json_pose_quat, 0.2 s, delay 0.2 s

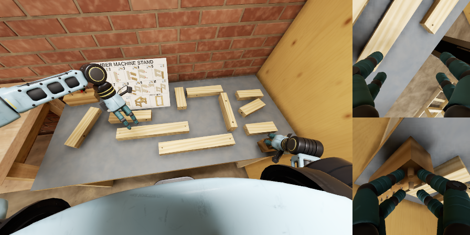R 261 -533 843, 33 -33 -88, 71 71 0, 17, tips 18 -17 131, 19 16 131, -19 17 131, -19 -17 131. L 422 173 966, -32 -23 -92, -72 -56 40, 84, tips 19 50 131, 19 -50 131, -19 -49 131, -19 50 131. Base. Camera 119 -8 1449, 51 -7 -86, -13 -99 0
{"right": {"position": [0.261, -0.533, 0.843], "rotation": [0.225, 0.372, 0.896, -0.093], "gripper": 0.017, "thumb": [0.018, -0.017, 0.131], "index": [0.019, 0.016, 0.131], "middle": [-0.019, 0.017, 0.131], "ring": [-0.019, -0.017, 0.131]}, "left": {"position": [0.422, 0.173, 0.966], "rotation": [0.179, 0.879, -0.431, -0.095], "gripper": 0.084, "thumb": [0.019, 0.050, 0.131], "index": [0.019, -0.050, 0.131], "middle": [-0.019, -0.049, 0.131], "ring": [-0.019, 0.050, 0.131]}, "base": [0.000, 0.000, 0.000]}

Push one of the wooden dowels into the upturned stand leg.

{"right": {"position": [0.261, -0.533, 0.841], "rotation": [0.224, 0.372, 0.896, -0.092], "gripper": 0.000, "thumb": [0.018, -0.009, 0.131], "index": [0.019, 0.010, 0.131], "middle": [-0.019, 0.009, 0.131], "ring": [-0.019, -0.009, 0.131]}, "left": {"position": [0.423, 0.173, 0.966], "middle": [-0.019, -0.050, 0.131]}}
